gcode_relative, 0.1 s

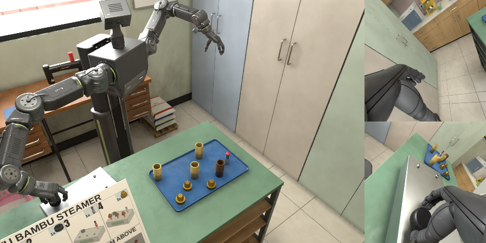R 204 -678 92, 0 0 -100, 73 68 0, 51, tips 13 8 104, 20 71 106, 5 71 105, -9 33 55, -19 33 49. L 413 389 296, 0 0 -100, -100 0 0, 81, tips 13 10 103, 18 -89 104, 3 -90 105, -11 -90 102, -24 -88 86. Base. Camera 915 -991 929, -36 70 -62, 89 45 -2

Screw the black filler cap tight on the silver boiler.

T1 G91 G1 X0.0 Y0.0 Z0.0 A0.0 B0.0 C0.0 S47.6
T1 M100 (thumb) 0.0 2.9 0.5
T1 M100 (index) -0.1 -3.1 0.9
T1 M100 (middle) 0.0 -2.6 -0.2
